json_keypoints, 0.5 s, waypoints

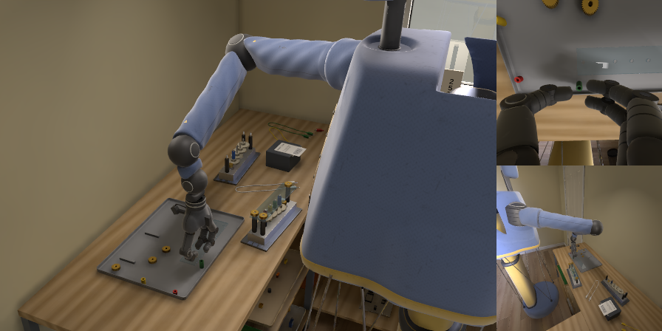R 558 -99 60, -1 0 -100, -12 -99 0, 20, tips 0 -22 159, 15 20 160, -15 21 161. Base. Camera -69 1045 1127, 32 -80 -50, -93 -38 1
{"arm": {"points": [558.3, -98.7, 180.3, 559.9, -78.9, 60.3, 555.2, -118.6, 60.3], "thumb": [0.0, -22.1, 158.7], "index": [15.2, 20.2, 160.0], "middle": [-15.2, 20.6, 160.5]}, "base": [0.0, 0.0, 0.000]}

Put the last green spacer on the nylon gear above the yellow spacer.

{"arm": {"points": [555.0, -99.7, 134.6, 557.2, -78.7, 14.7, 552.2, -119.1, 14.4], "thumb": [0.0, -22.8, 158.7], "index": [15.2, 20.0, 160.0], "middle": [-15.2, 21.2, 160.4]}, "base": [0.0, 0.0, 0.001]}
